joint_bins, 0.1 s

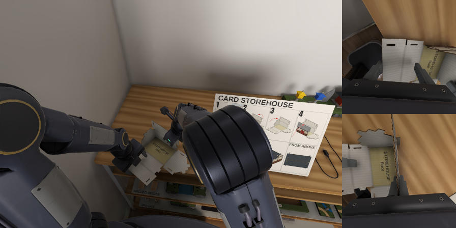R joints -65 52 -48 101 41 40 120, 456 48 61, 18 23 -96, 84 -53 3, 2. L joints -45 20 -48 134 6 23 52, 346 182 35, 16 -13 -98, 83 -52 21, 80. Torso joints 518. Base. Camera 52 9 653, 69 7 -72, 11 -99 0

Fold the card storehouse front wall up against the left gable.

128 128 128 128 128 128 128 0 124 125 127 117 127 145 132 184 128 128 128 128
